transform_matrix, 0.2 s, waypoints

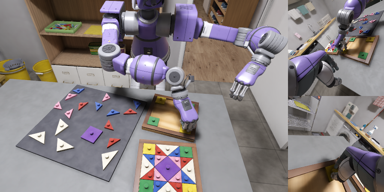R 555 211 41, 0 0 -100, 85 52 0, 7, tips 15 31 124, 15 62 126, 7 44 66, -10 41 60. L 446 404 151, 0 0 -100, -76 65 0, 25, tips 15 -27 124, 21 -67 125, 4 -67 125, -12 -67 122. Base. Camera 1040 86 638, -74 -8 -67, -11 99 1
right matrix: -0.522 0.853 0.004 0.555 0.853 0.522 -0.001 0.211 -0.003 0.003 -1.000 0.041; gripper: 0.007; thumb: 0.015 0.031 0.124; index: 0.015 0.062 0.126; middle: 0.007 0.044 0.066; ring: -0.010 0.041 0.060
left matrix: -0.651 -0.759 0.004 0.446 -0.759 0.651 -0.001 0.404 -0.002 -0.004 -1.000 0.151; gripper: 0.025; thumb: 0.015 -0.027 0.124; index: 0.021 -0.067 0.125; middle: 0.004 -0.067 0.125; ring: -0.012 -0.067 0.122
base: 0.000 0.000 0.000

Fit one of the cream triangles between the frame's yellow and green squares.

right matrix: -0.522 0.853 0.004 0.556 0.853 0.522 -0.001 0.211 -0.003 0.003 -1.000 0.049; gripper: 0.014; thumb: 0.016 0.027 0.124; index: 0.015 0.066 0.126; middle: 0.007 0.045 0.070; ring: -0.010 0.040 0.065
left middle: 0.004 -0.066 0.125
